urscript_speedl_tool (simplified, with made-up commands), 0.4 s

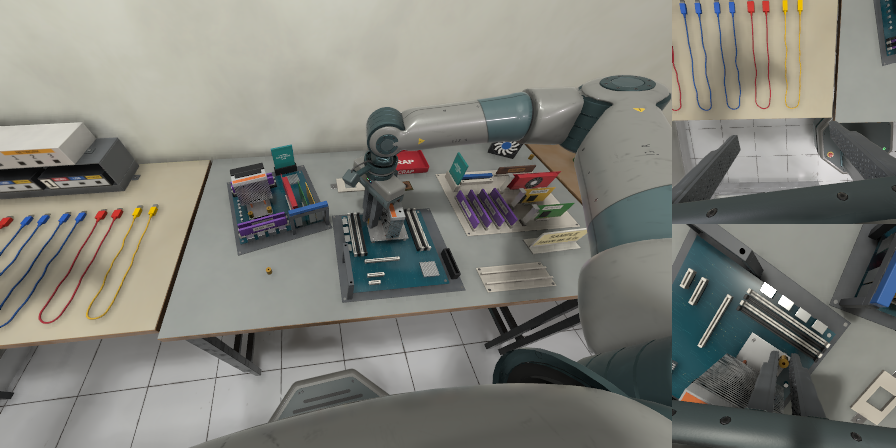R 92 524 426, 0 100 0, -53 0 85, 16. L -555 258 191, 0 100 0, 97 0 23, 128. Base. Head -12 52. Camera 564, 0 79 62, 100 0 0

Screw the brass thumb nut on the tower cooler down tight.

right: speedl(in_tool([0.001, 0.000, 0.000, 0.00, 0.00, -0.02]), a=5)
right: rq_move(255)
left: speedl(in_tool([0.000, 0.000, 0.000, 0.00, 0.00, 0.00]), a=5)
left: rq_move(0)
set_base([0.000, 0.000, 0.000])
set_head([0.00, 0.00])
